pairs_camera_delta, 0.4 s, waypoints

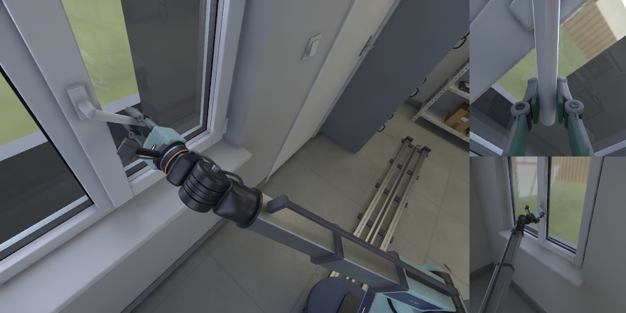R -222 -81 490, -73 -60 34, 53 -80 -26, 16. Base. Camera 1622, 16 -62 -77

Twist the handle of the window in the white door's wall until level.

position x=+16 y=-31 z=-17 rotation rx=+17.1 ry=+14.1 rz=-7.4 grip=-15 | base forward=+0 left=-1 turn_left=+0.0
